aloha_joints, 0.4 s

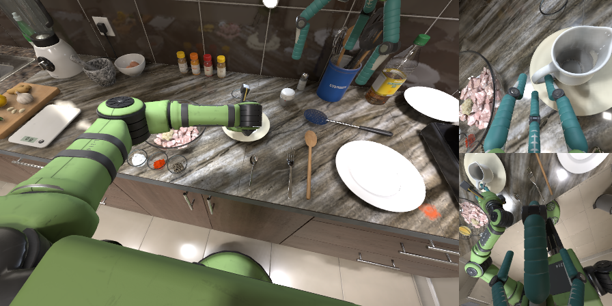R joints 142 21 -113 83 -43 97 -125, 431 -87 1278, 0 0 -100, 0 -100 0, 102. L joints 75 20 -92 91 31 -93 -78, 606 115 947, 62 35 -71, 48 -88 0, 36. Torso joints 770. Camera 121 15 1428, 57 12 -81, 20 -98 0
[1.302, 0.350, -1.600, 1.583, 0.546, -1.622, -1.360, 0.35, 2.487, 0.374, -1.965, 1.447, -0.746, 1.695, -2.190, 1.00, 0.770]

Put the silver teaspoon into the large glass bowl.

[1.330, 0.344, -1.527, 1.783, 0.692, -1.785, -1.358, 0.35, 2.486, 0.373, -1.965, 1.445, -0.746, 1.695, -2.191, 1.00, 0.770]
